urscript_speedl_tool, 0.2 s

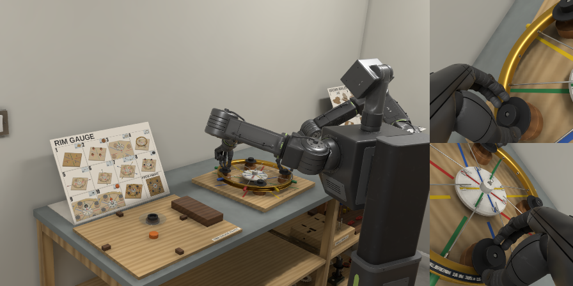R 351 703 1869, 7 100 -3, -88 8 46, 34, tips 13 16 104, 20 63 106, 6 63 105, -8 34 56, -18 33 50. L 92 703 1851, 4 100 -7, 39 -8 -92, 34, tips 13 -16 104, 20 -63 106, 5 -63 105, -8 -34 55, -18 -33 50. Base. Camera 787, 2 31 95, 100 -7 0

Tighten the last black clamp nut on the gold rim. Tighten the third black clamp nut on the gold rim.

speedl(in_tool([-0.003, 0.000, -0.002, 0.00, -0.11, -1.58]), a=5) # right
rq_move(147) # right
set_thumb([0.000, 0.000, 0.000]) # right
set_index([0.000, 0.000, 0.000]) # right
set_middle([0.000, 0.000, 0.000]) # right
set_ring([0.000, 0.000, 0.000]) # right
set_little([0.000, 0.000, 0.000]) # right
speedl(in_tool([0.000, 0.000, 0.000, 0.00, 0.10, -1.66]), a=5) # left
rq_move(145) # left
set_thumb([0.000, 0.000, 0.000]) # left
set_index([0.000, 0.000, 0.000]) # left
set_middle([0.000, 0.000, 0.000]) # left
set_ring([0.000, 0.000, 0.000]) # left
set_little([0.000, 0.000, 0.000]) # left
set_base([0.000, 0.000, 0.00])
